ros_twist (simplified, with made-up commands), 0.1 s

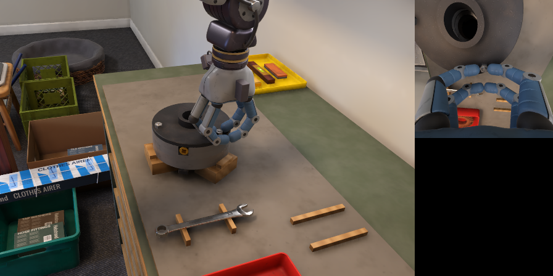R 858 133 104, 0 0 -100, 99 14 0, 11, tips 18 -14 131, 18 14 131, -18 7 130, -18 -8 130. Base. Camera 617 -377 483, 31 77 -56, 94 -35 4

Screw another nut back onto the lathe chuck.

twist: {linear: {x: 0.031, y: 0.014, z: -0.004}, angular: {x: 0.00, y: 0.00, z: 2.07}}
gripper: {position: 0.018}
thumb: {thumb_x: 0.000, thumb_y: 0.000, thumb_z: 0.000}
index: {index_x: 0.000, index_y: 0.000, index_z: 0.000}
middle: {middle_x: 0.000, middle_y: 0.014, middle_z: 0.000}
ring: {ring_x: 0.000, ring_y: -0.014, ring_z: 0.000}
cmd_vel: {linear: {x: 0.000, y: 0.000}, angular: {z: 0.00}}
